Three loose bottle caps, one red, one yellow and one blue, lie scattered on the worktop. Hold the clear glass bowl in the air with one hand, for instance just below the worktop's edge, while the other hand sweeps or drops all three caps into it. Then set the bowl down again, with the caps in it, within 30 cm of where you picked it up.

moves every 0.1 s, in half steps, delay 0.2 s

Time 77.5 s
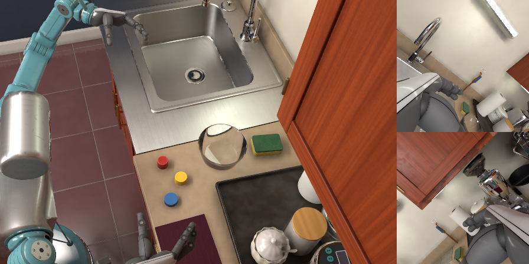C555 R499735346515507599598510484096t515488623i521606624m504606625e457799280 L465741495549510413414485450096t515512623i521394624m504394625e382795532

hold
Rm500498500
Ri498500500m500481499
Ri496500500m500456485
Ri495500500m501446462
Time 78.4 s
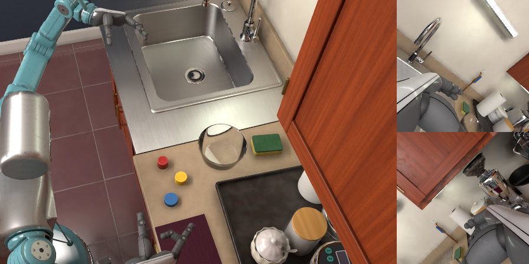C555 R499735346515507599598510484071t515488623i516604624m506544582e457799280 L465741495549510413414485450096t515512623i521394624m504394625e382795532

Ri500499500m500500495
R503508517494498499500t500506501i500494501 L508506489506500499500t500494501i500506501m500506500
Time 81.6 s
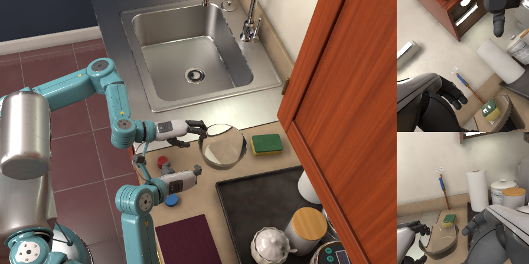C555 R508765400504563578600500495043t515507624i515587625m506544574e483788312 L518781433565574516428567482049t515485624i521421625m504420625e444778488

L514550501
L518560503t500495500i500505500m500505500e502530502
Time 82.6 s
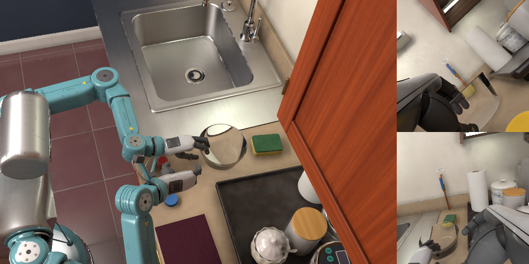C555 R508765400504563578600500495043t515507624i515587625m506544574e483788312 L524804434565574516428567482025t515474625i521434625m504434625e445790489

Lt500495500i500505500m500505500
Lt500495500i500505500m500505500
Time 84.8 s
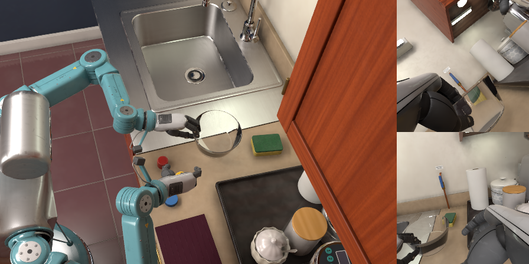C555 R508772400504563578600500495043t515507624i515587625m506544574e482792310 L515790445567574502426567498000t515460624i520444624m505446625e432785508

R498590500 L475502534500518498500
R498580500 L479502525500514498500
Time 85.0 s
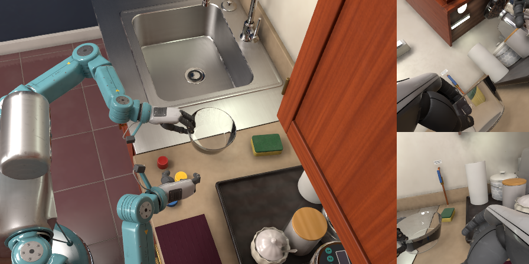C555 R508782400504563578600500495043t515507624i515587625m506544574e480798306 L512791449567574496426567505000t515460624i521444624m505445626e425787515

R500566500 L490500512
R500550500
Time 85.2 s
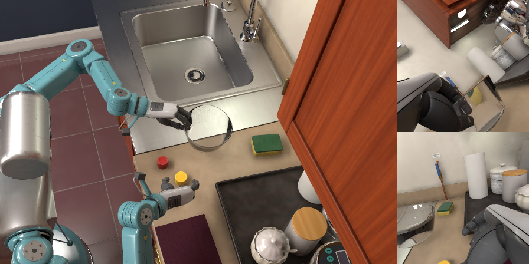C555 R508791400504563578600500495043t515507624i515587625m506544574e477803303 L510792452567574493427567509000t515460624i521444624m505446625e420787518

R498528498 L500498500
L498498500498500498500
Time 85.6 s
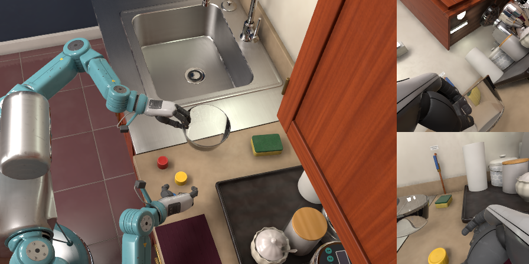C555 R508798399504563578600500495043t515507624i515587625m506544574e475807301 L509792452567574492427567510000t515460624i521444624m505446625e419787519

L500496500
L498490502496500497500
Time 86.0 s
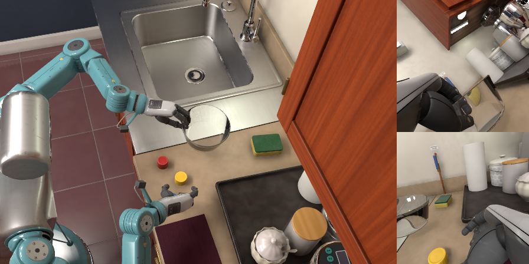C555 R508798400504563578600500495043t515507624i515587625m506544574e475807301 L509791452567574491427568509000t515460624i521444624m505446625e419788519

L500484502493500495500
L500490502495500495500
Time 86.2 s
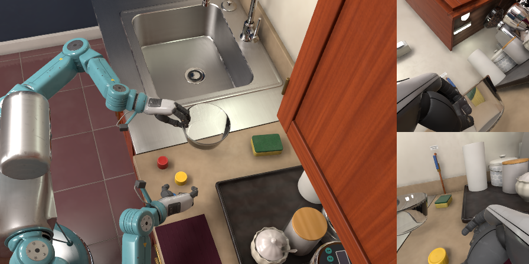C555 R508798400504563578600500495043t515507624i515587625m506544574e475807301 L509790452568572489428569507000t515460624i521444624m505446625e419788519

hold
hold
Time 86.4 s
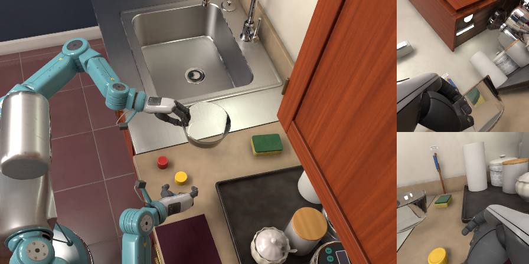C555 R508798399504563578600500495043t515507624i515587625m506544574e475807301 L509789453569571487429570505000t515460624i521444624m505446625e418788520

hold
R500518520t500505500i500495500
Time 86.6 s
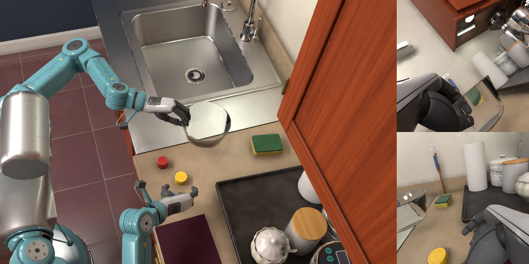C555 R508798400504563578600500495043t515507624i515587625m506544574e475807301 L509789453569571487429570505000t515460624i521444624m505446625e418789520

R502534543e514518531
R502540551i500495500
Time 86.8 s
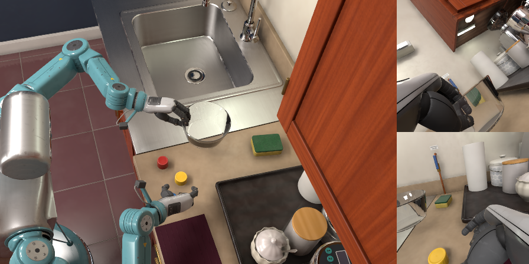C555 R508799401504563578600500495041t515508624i515586625m506544574e475808303 L509789453569571487429570505000t515460624i521444624m505446625e418789520

R501538547t500504500i500495500 Lt503484494i500506498m500509495
R500534541i500495500
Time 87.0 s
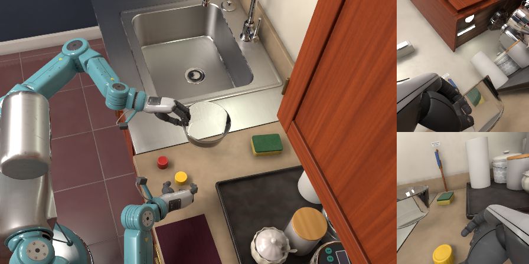C555 R508803405504563578600500495037t515511624i515583625m506544574e476809305 L509789453569571487429570505000t515460624i521444624m505446625e418789520

R500526533t500503500i500495500
R499514518t500503500i500495500
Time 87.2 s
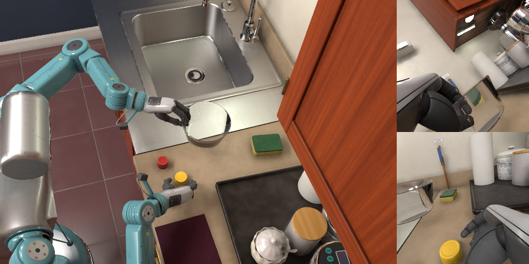C555 R509808411504563578600500495033t515514624i515579625m506544574e478813311 L509789453569571487429570505000t515460624i521444624m504446625e418789520

Rt500504500i500495500
Rt500504500i500495500
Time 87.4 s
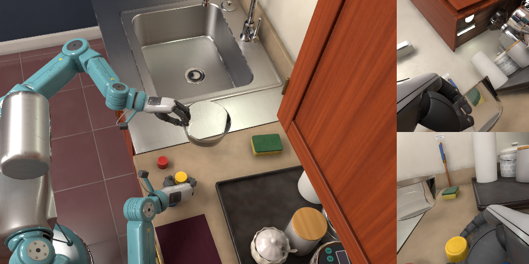C555 R509809413504563578600500495030t515515624i515577625m506544574e479814312 L509789453569571487429570505000t515460624i521444624m504446625e418789520

Rt500504500i500495500
Rt500504500i500495500
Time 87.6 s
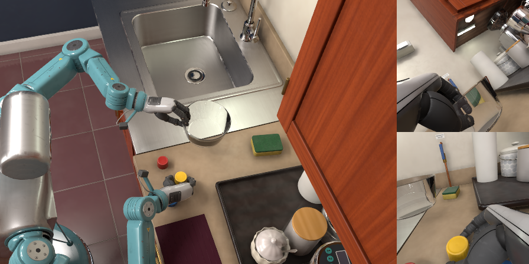C555 R509809414504563578600500495027t515517624i515574625m506544574e479814313 L509789453569571487429570505000t515460624i521443624m504446625e418789520

Rt500504500i500495500
Rt500503499i500497499
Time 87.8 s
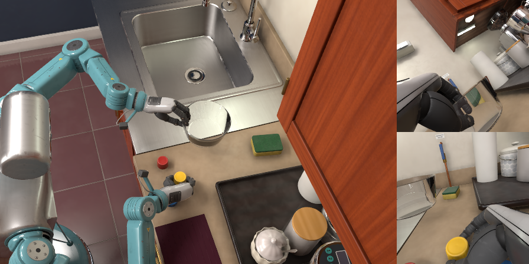C555 R509809414504563578600500495023t515519625i515571626m506544574e479814313 L509789453569571487429570505000t515460624i521443624m504446625e418789520

Rt500508499i501492498m500500498
R500494500500498500500t501512498i502488497m500500497
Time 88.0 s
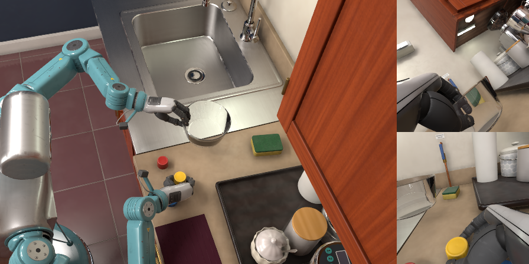C555 R508809414504563578600500495022t515519625i515570626m506544574e479814313 L509789453569571487429570505000t515460624i521443624m504446625e418789520

R503472505500492500500t501513498i502488497m500500497
R508444510502486500500t501514497i502487497m500500497
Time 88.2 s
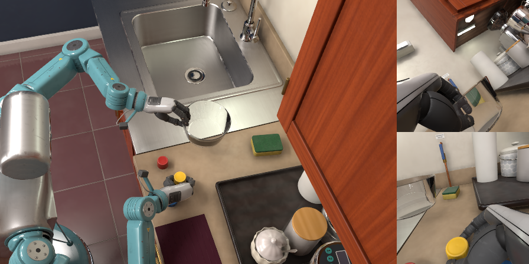C555 R508809414504563578600500495022t515520624i515570625m506544573e479814313 L509789453569571487429570505000t515460624i521443624m504446625e418789520

R510420514502482500500i501487497m500500497
R511406516502478500500m500500497
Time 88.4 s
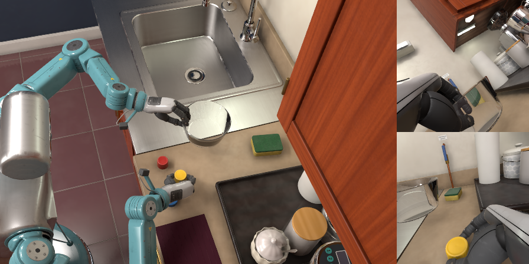C555 R509804415499563578600500501021t515521624i516569625m506544571e480811314 L509789453569571487429570505000t515460624i521443624m504446625e418789520

R512400521504474501500m500500497e523444529
R516400523504474501500
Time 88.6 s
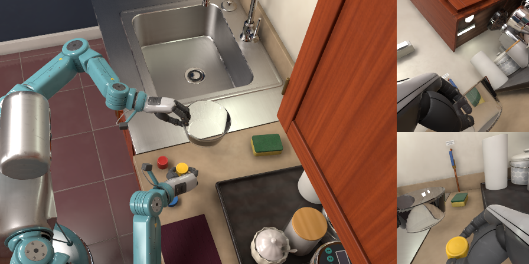C555 R510796416495562578600500506021t515521624i516569625m506544569e481809315 L509789453569571487429570505000t515460624i521443624m504446625e418789520

R524408535504474501500i502486497m500500497
R533422551504472501500
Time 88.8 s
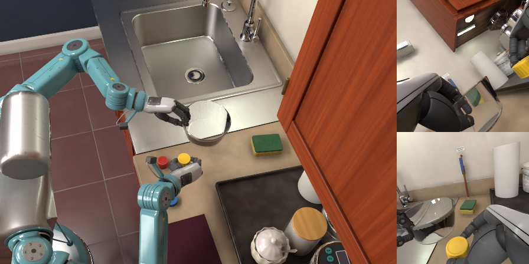C555 R511785418487561578599501516020t515521624i515569625m506544567e484803318 L509789453569571487429570505000t515460624i521443624m504446625e418789520

R544446569504472501500m500500497
R552470581504474501500
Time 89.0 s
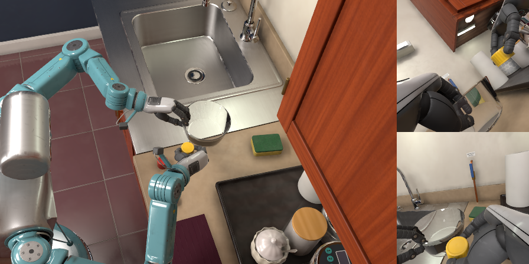C555 R514776423478560577596501526020t515521624i515570625m506544566e487797324 L509789453569571487429570505000t515460624i521443624m504446625e418789520

R557490588504476499500
R555506586504478499500m500501499
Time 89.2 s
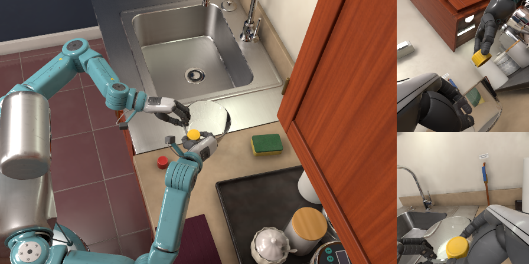C555 R520770433468559574592501539020t515521624i516569625m506544564e489791338 L509789453569571487429570505000t515460624i521443624m504446625e418789520

R547530574502482500500
R538548558502486500500
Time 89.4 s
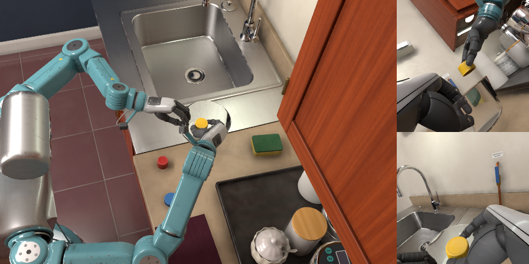C555 R525770442461558571588501548021t515521624i516569625m506544563e489788350 L509789453569571487429570505000t515460624i521443624m504446625e418789520

R524556537502492498500
R513552519
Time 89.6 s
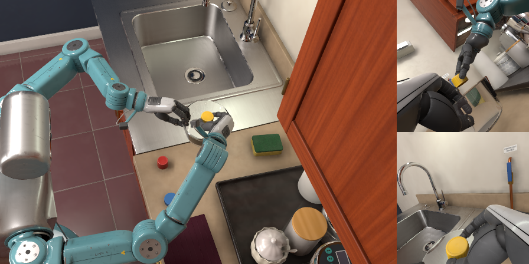C555 R529775449456558569585501553021t515521624i516569625m506545563e487787358 L509789453569571487429570505000t515460624i521443624m504446625e418789520

R505532505500500500500
R502512500
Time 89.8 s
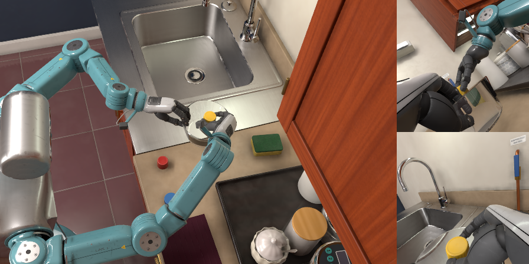C555 R531781451455557569584500555021t515521624i516569625m506545563e487789359 L509789453569571487429570505000t515460624i521443624m504446625e418789520

R500502500
hold
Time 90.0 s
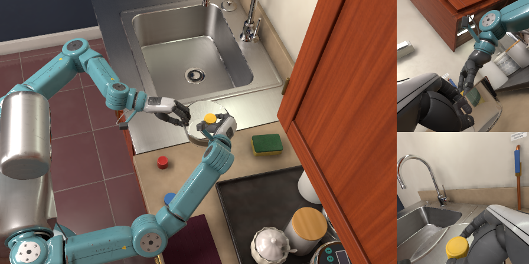C555 R531782451455557569584500555021t515521624i516569625m506545563e487790360 L509789453569571487429570505000t515460624i521443624m504446625e418789520

Rt501510499i501490498
R500498500t500503499i500496499
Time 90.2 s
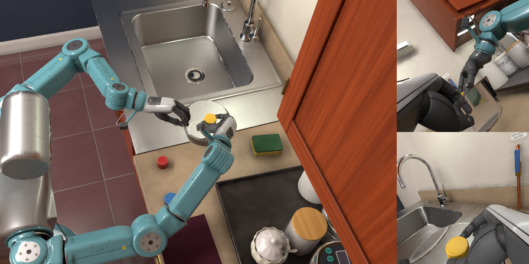C555 R531782451455557569584500555021t515521624i516569625m506545563e487790360 L509789453569571487429570505000t515460624i521443624m504446625e418789520

Rt500499500i500501500
R500496500t500499500
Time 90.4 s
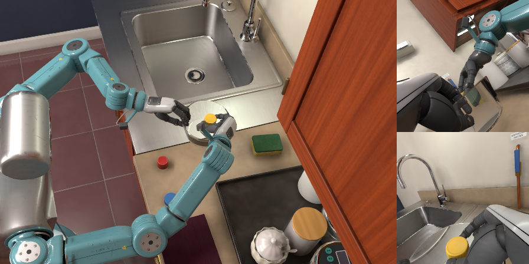C555 R531782451455557569584500555021t515521624i515570626m506545563e487790360 L509789453569571487429570505000t515460624i521443624m504446625e418789520

R498492498t500499500i500502500
R490470490500502498500t500498500i500502500
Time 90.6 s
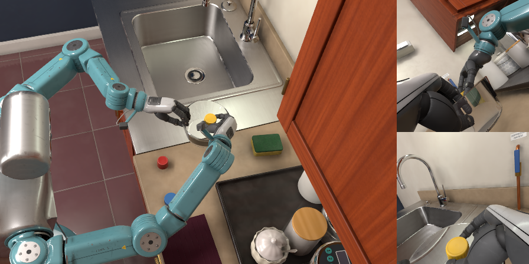C555 R531782451455557569584500554023t515519624i515571626m506545563e487790360 L509789453569571487429570505000t515460624i521443624m504446625e418789520

R480448478500504498500t500495500i500507500m500500502
R462452456498506500500t500490500i500512500m500499506
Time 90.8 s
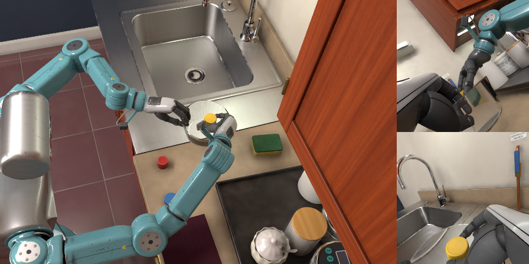C555 R531781451455557569584501554025t515519624i515572626m506545563e487790360 L509789453569571487429570505000t515460624i521443624m504446625e418789520

R442470438498508500500e511514419
R435488427498510500500i500506500m500500506
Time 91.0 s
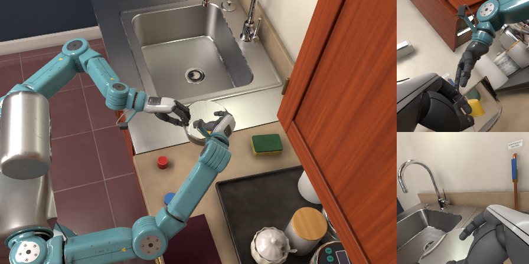C555 R528774448457558570585500553029t515516624i515576626m506545564e487788357 L509789453569571487429570505000t515460624i521443624m504446625e418789520

R429498423496510499500m500500506
R431514426496510499500
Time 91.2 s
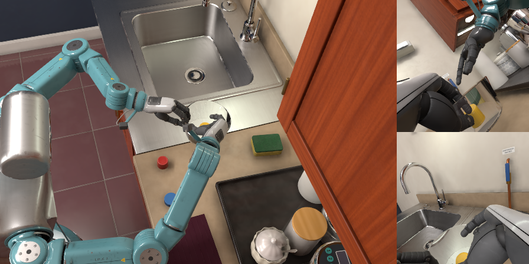C555 R520772439461559571588499548039t515509624i515584626m506544569e489791344 L509789453569571487429570505000t515460624i521443624m504447625e418788520

R434530429496512499500
R443550436496512501500m500500501
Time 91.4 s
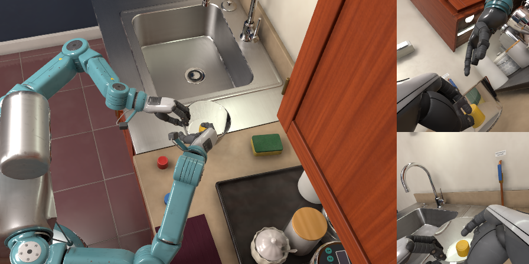C555 R514772433464560572589499545040t515509624i515584626m506544572e489793339 L509789453569571487429570505000t515460624i521443624m504446625e418789520

R449568446496514501500 Lt501484494i499507498m501509495
R460578454496514499500
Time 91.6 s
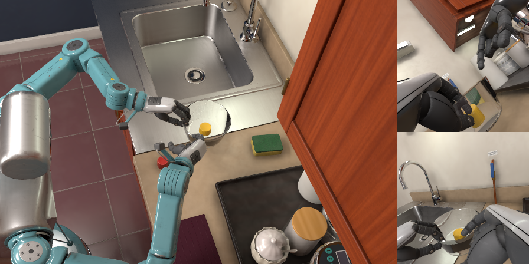C555 R506778424469561573592500539041t515508624i515584626m506544574e487799325 L509789453569571487429570505000t515460624i521443624m504447625e418789520

R468576463496512499500
R475566473496510499500
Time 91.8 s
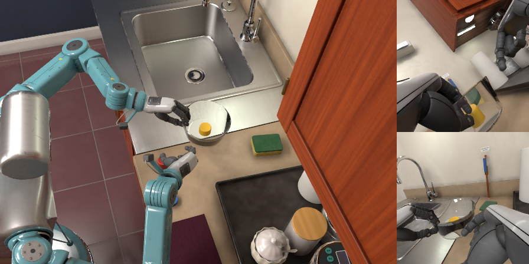C555 R502786419474562574594500534041t515508624i515584626m506544574e484804318 L509789453569571487429570505000t515460624i521443625m505447625e418789520

R480552478496508499500
R488528488
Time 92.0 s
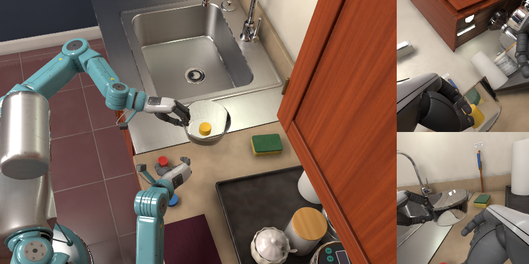C555 R500792416476562574595500531041t515508624i515584626m506544574e482806315 L509789453569571487429570505000t515461624i521443625m505447625e418789520

R495510495
hold
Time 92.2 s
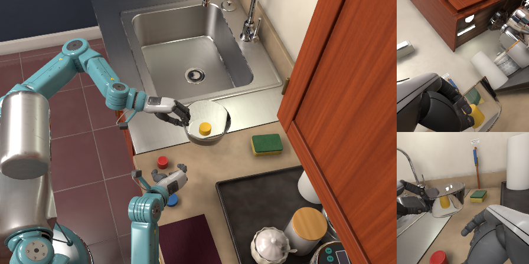C555 R498797414479563574596499528041t515508624i515584626m506544574e480809311 L509789453569571487429570505000t515461624i521443625m505447625e418789520

R500500500
R499502504t500503500i500498500
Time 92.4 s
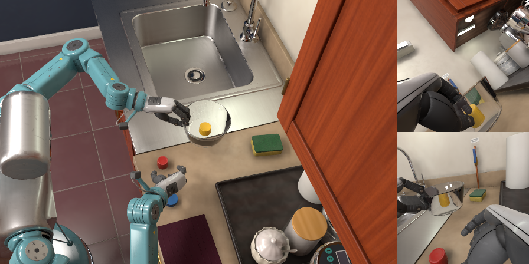C555 R498798414479563574596500528041t515508624i515584626m506544574e479809310 L509789453569571487429570505000t515461624i521443625m505447625e418788520

R494516521t500505500i500496500
R489530539t500505500
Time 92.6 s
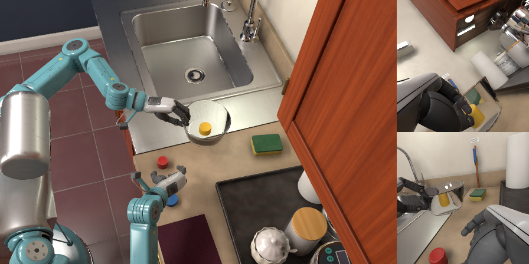C555 R498798414478564574596500528040t515508624i515584626m506544574e479809310 L509789453569571487429570505000t515461624i521443625m505447625e418788520

R487538546t500504500i500496500
R485538546t500504500i500495500e506520532
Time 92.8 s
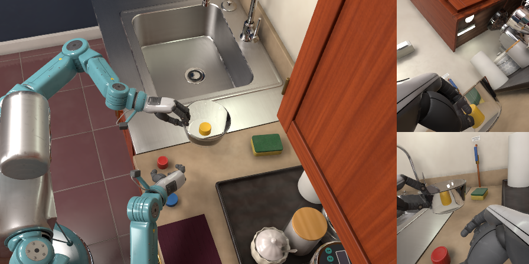C555 R497800417478564574596500528036t515512624i515582626m506544574e480810312 L509789453569571487429570505000t515461624i521443625m505447625e418788520

R487532538i500495500
R490524529t500504500i500494500
